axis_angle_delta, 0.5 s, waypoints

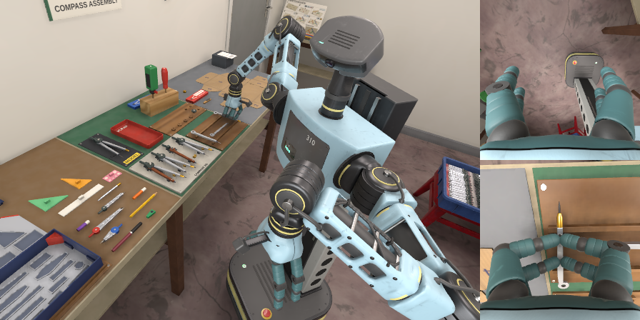R 75 -581 6, 0 0 -100, 77 63 0, 0, tips 19 -7 108, 19 7 108, -19 8 108, -19 -8 108. L 369 289 224, 1 0 -100, 0 -100 0, 112, tips 19 66 131, 19 -66 131, -19 -66 131, -19 66 131. Base. Camera 597 520 731, -37 -69 -62, -91 39 11

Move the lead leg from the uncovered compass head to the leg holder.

right position: -0.1 0.0 -0.2; rotation: -0.99 -0.09 0.11 0.1; gripper: 1.0; thumb: 0.0 -0.7 0.0; index: 0.0 0.6 0.0; middle: 0.0 0.7 0.0; ring: 0.0 -0.6 0.0
left position: 0.0 0.0 0.0; rotation: 0.78 -0.63 -0.04 0.1; index: 0.0 0.0 0.0
base: 0.0 0.0 0.0
